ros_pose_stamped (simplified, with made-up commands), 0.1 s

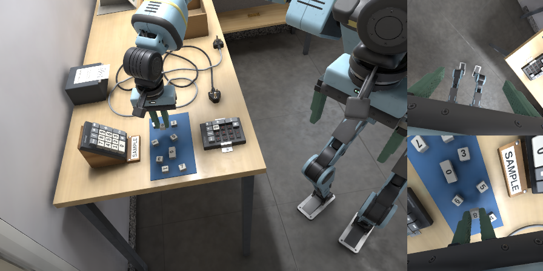R 538 -435 48, 0 0 -100, 73 -68 0, 16. L 432 13 271, 0 0 -100, 0 -100 0, 110. Base. Camera 787 105 663, -37 -52 -77, -73 68 -10
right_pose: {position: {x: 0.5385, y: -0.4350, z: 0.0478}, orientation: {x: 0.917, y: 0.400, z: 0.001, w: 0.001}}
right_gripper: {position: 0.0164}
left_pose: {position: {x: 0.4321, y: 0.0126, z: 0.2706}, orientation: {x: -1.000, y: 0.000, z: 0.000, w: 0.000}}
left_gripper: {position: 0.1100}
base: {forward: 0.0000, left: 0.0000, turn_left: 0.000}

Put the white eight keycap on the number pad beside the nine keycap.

right_pose: {position: {x: 0.5214, y: -0.4116, z: 0.0658}, orientation: {x: 0.847, y: 0.531, z: -0.002, w: -0.001}}
right_gripper: {position: 0.0004}
left_pose: {position: {x: 0.4320, y: 0.0127, z: 0.2706}, orientation: {x: -1.000, y: 0.000, z: 0.000, w: 0.000}}
base: {forward: -0.0001, left: -0.0001, turn_left: 0.000}
